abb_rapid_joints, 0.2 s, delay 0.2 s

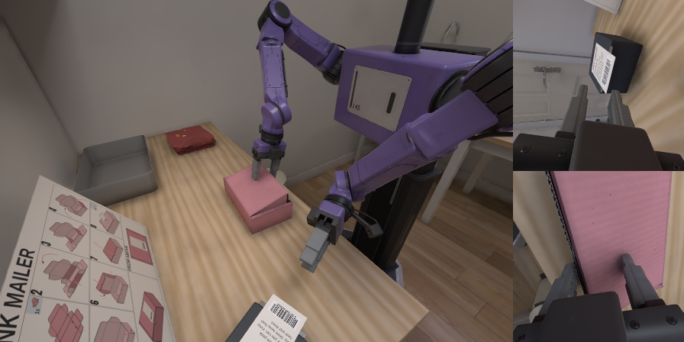R joints 129 16 40 116 -67 -50 2, 458 -78 94, 22 1 -97, 97 7 22, 59. L joints 120 27 24 128 -118 -110 95, 516 278 124, 82 48 -31, -27 -15 -95, 29. Torso joints 740. Base. Camera 707 511 550, -29 -77 -57, -92 38 -5
T_ROB_R: MoveAbsJ [129.2,16.5,40.5,115.7,-66.7,-49.7,2.3], vmax, fine, tool0;
T_ROB_R: g_MoveTo 58.8;
T_ROB_L: MoveAbsJ [120.4,26.8,24.5,128.2,-118.2,-109.9,95.3], vmax, fine, tool0;
T_ROB_L: g_MoveTo 28.9;
Set_torso [740.4];
Set_base [0.0,0.0,0.0];

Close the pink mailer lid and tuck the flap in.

T_ROB_R: MoveAbsJ [126.0,15.9,40.0,113.8,-64.6,-49.4,-0.6], vmax, fine, tool0;
T_ROB_R: g_MoveTo 58.6;
T_ROB_L: MoveAbsJ [120.3,26.7,24.5,128.1,-118.0,-110.0,95.3], vmax, fine, tool0;
